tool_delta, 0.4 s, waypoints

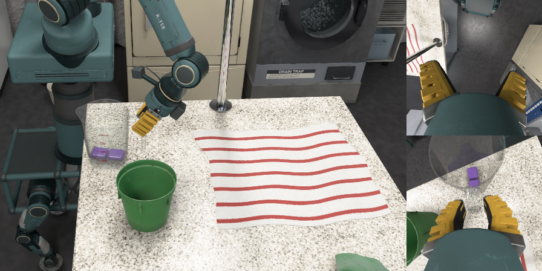R -109 719 954, -57 82 5, 10 0 100, 35. L -42 388 1476, 0 100 0, -13 0 99, 87. Camera 848, 3 62 78, 100 -6 0

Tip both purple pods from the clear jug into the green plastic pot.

R500500500500500499466 L500500500500500500501
